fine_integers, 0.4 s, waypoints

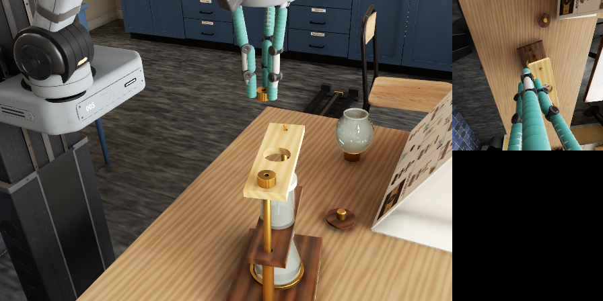R 543 -21 328, -1 0 -100, 79 61 -1, 22. Camera 835 -647 638, -43 74 -52, 88 48 -6
54293,-2050,32817,-13826,-28164,88,2238

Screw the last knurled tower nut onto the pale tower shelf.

58320,-2333,32570,-11798,-29097,151,1361
